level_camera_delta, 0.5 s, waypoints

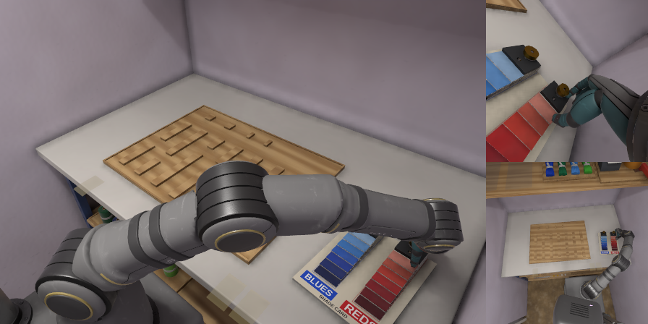R 325 594 446, 0 100 0, 65 0 76, 25, tips 13 15 104, 11 70 105, 6 37 62. Base. Camera 651, -2 62 79, 100 4 0

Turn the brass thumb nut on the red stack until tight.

R477500517500500500495t500499500i503491500m500500499 B500500500
